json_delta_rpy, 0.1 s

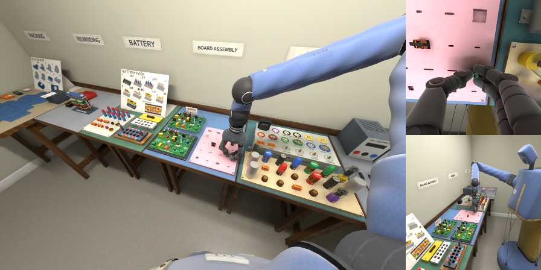R 565 -214 859, 0 0 -100, -45 -89 0, 0, tips 0 -13 177, 15 9 179, -15 11 178. Base. Head -7 43. Camera 138 -16 1424, 72 -9 -68, -12 -99 0

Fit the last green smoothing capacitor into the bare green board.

{"arm": {"position": {"x": 0.2, "y": 0.5, "z": 2.4}, "index": {"index_x": 0.0, "index_y": 1.1, "index_z": -0.8}, "middle": {"middle_x": 0.0, "middle_y": 2.1, "middle_z": -0.8}}}
